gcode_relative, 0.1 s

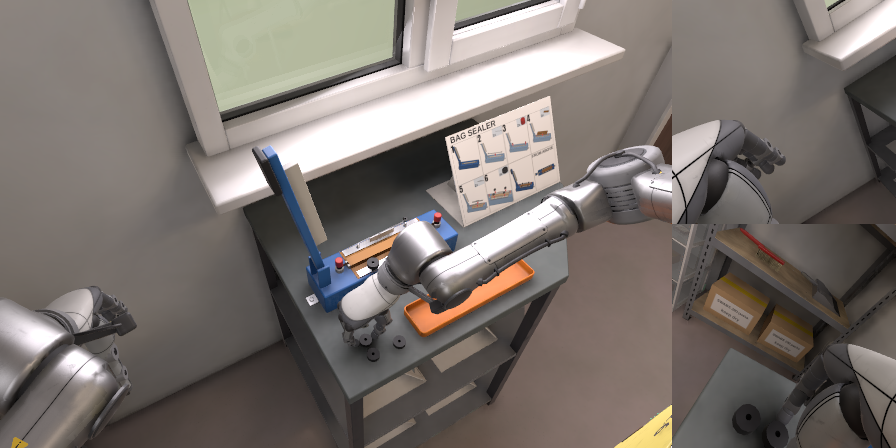R 495 14 736, 0 0 -100, 22 98 0, 15, tips 15 28 134, 17 69 135, 7 48 68, -12 46 60. L 562 366 971, -1 -9 -100, -100 6 0, 104, tips 9 10 133, 25 -112 135, 6 -113 135, -11 -113 131. Base. Camera 152 238 1506, 60 -32 -73, -52 -85 -5

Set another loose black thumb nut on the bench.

T1 G91 G1 X0.0 Y0.0 Z0.0 A0.0 B0.0 C0.0 S22.1
T1 M100 (thumb) 0.8 1.9 1.0
T1 M100 (index) 0.8 2.1 0.9
T1 M100 (middle) -1.0 1.0 4.2
T1 M100 (ring) 1.0 1.0 1.2
